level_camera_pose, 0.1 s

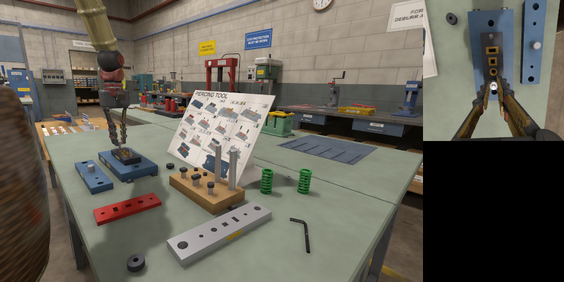R -341 210 768, 1 100 1, -76 1 -65, 17. Base. Camera 1178, 1 26 96, 100 -2 0
R415552442501600501424501435017 B500500500

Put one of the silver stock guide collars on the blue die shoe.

R415554442501600500424501435009
